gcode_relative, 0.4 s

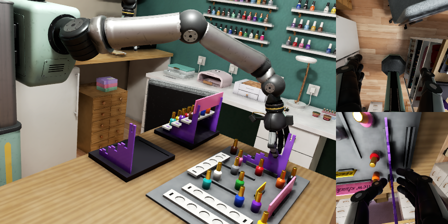R 478 -819 964, 7 -30 -95, 100 0 8, 20, tips 0 -20 145, 23 18 147, 0 18 146, -23 18 146. L 585 79 1158, 0 0 -100, 0 -100 0, 126, tips 0 76 145, 23 -74 147, 0 -74 147, -23 -74 147. Base. Camera -530 -1040 1397, 77 54 -34, 61 -78 14

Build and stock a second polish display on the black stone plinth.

T1 G91 G1 X-0.3 Y0.1 Z-6.6 A0.0 B0.0 C0.0 S19.9
